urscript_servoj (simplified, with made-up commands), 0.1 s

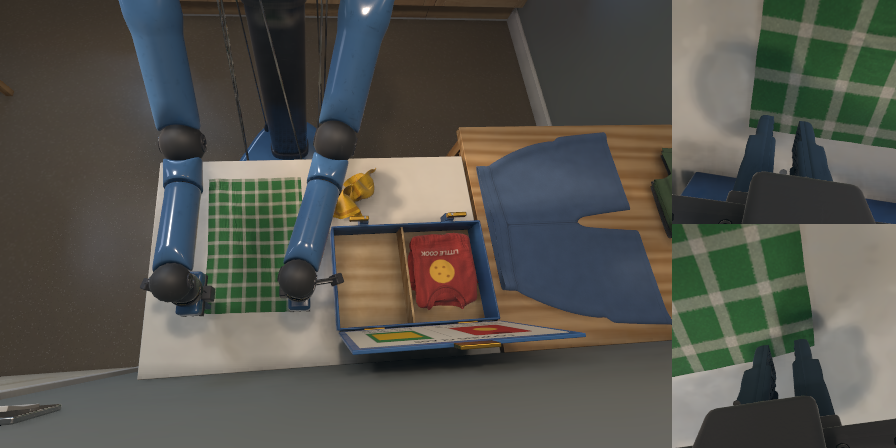R joints -2 35 65 0 -97 -87, 649 -200 40, 6 0 -100, 100 -3 6, 18. L joints -17 41 54 -1 -93 -75, 652 45 43, 5 1 -100, -100 3 -5, 18. Torso joints 637. Base. Camera 751 64 947, -31 9 -95, 6 100 7
right: servoj([-0.0280, 0.6055, 1.1409, 0.0010, -1.6869, -1.5123])
right: rq_move(206)
left: servoj([-0.2982, 0.7167, 0.9509, -0.0209, -1.6168, -1.3036])
left: rq_move(206)
set_torso([0.637])
set_base([0.000, 0.000, 0.0000])

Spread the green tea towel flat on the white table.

right: servoj([-0.0306, 0.6315, 1.0821, -0.0087, -1.6773, -1.5113])
right: rq_move(174)
left: servoj([-0.2921, 0.7552, 0.8633, -0.0129, -1.5860, -1.3087])
left: rq_move(174)
set_base([0.000, 0.000, -0.0002])
